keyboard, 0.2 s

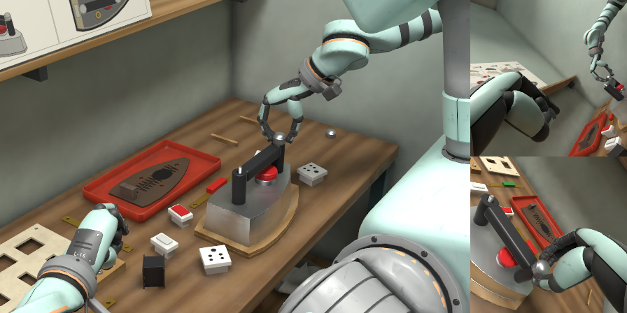R 91 512 1000, 0 100 -1, -94 0 34, 20, tips 13 21 104, 20 54 105, 5 54 106. L -133 483 665, 18 53 83, -11 85 -51, 0, tips 18 -37 67, 15 -39 104, 5 -37 62. Base. Camera 650, 1 49 87, 100 -3 0

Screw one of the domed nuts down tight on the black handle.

R> e23 l1 x17 thumb 1 12 -2 index -1 0 -1 middle 0 -1 -2
